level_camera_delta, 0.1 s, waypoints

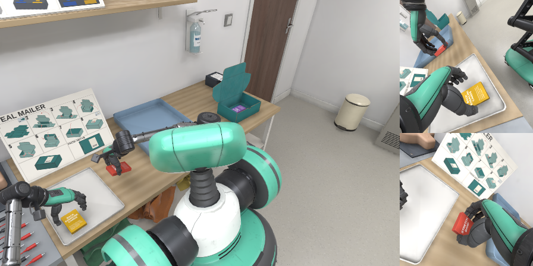R -308 742 713, 1 100 1, -71 0 70, 50, tips 15 13 125, 21 78 125, 4 78 126, -12 74 121, -27 74 109. L -420 797 530, 1 100 -1, -67 0 -74, 74, tips 15 -2 125, 21 -91 125, 4 -91 125, -12 -92 122, -26 -90 109. Base. Camera 1643, 3 61 79, 100 -5 0

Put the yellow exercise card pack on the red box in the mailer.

R500500500500500500486t501512499i500492499m500496499r500501500l500500500 L497539503500498500501t500500500i500500500m500500500r500500500l499496499 B500500500
